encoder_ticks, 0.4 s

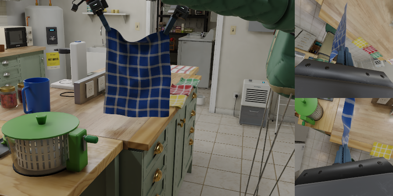R joints 130 18 -114 125 88 -54 81, 594 123 1325, 40 21 -89, 46 -89 0, 2. L joints 102 37 -95 80 124 -100 -106, 837 178 1331, -40 -22 -89, 46 -89 1, 2. Torso joints 856. Base. Camera 264 1320 1400, 31 -91 -28, -94 -33 2
3526,2251,753,3475,3046,1429,2972,2,3204,2466,962,2962,3464,905,839,2,856,0,0,2048

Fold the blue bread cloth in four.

3524,2186,766,3436,3060,1396,3064,0,3199,2449,965,2929,3440,865,751,0,857,0,0,2048
